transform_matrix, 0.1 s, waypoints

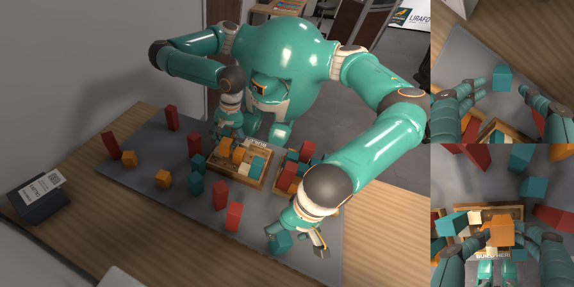R 468 -31 912, 0 0 -100, 6 -100 0, 33, tips 0 -25 145, 12 25 146, -12 25 146. L 655 234 888, 0 0 -100, 62 -79 0, 54, tips 0 36 145, 12 -35 147, -12 -35 147. Base. Camera 900 151 1406, -61 -31 -73, -48 88 2
right matrix: 0.998 0.060 -0.002 0.468 0.060 -0.998 -0.004 -0.031 -0.002 0.004 -1.000 0.912; gripper: 0.033; thumb: 0.000 -0.025 0.145; index: 0.012 0.025 0.146; middle: -0.012 0.025 0.146
left matrix: 0.786 0.618 -0.005 0.655 0.618 -0.786 0.001 0.234 -0.003 -0.003 -1.000 0.888; gripper: 0.054; thumb: 0.000 0.036 0.145; index: 0.012 -0.035 0.147; middle: -0.012 -0.035 0.147
base: 0.000 0.000 0.000

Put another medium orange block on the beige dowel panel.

right matrix: 0.998 0.060 -0.002 0.468 0.060 -0.998 -0.004 -0.031 -0.002 0.004 -1.000 0.913; gripper: 0.018; thumb: 0.000 -0.009 0.139; index: 0.012 0.011 0.142; middle: -0.012 0.011 0.142
left matrix: 0.783 0.622 -0.009 0.655 0.622 -0.783 0.002 0.234 -0.006 -0.007 -1.000 0.888; gripper: 0.055; index: 0.012 -0.036 0.147; middle: -0.012 -0.036 0.147
